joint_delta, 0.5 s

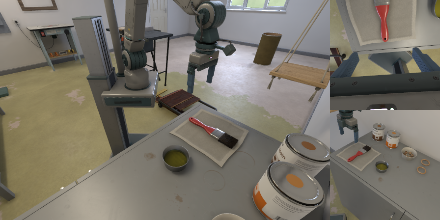R joints 52 14 8 106 -2 61 2, 377 -319 198, 0 0 -100, -71 -71 0, 110. Torso joints 498. Camera 263 -846 460, -4 81 -59, 100 4 -1

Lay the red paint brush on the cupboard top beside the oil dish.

R502628510508466367529445
